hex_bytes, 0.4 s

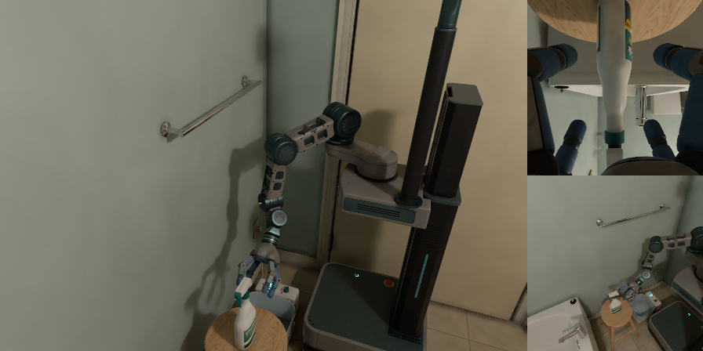R -29 983 954, -29 57 -76, 51 -58 -63, 108, tips 0 -63 158, 64 0 157, 0 64 157, -65 0 158. Camera 1589, 0 49 87, 100 0 0

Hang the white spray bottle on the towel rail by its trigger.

7D8815B998037E57FB6A08008558007B38008008007B3800842800800
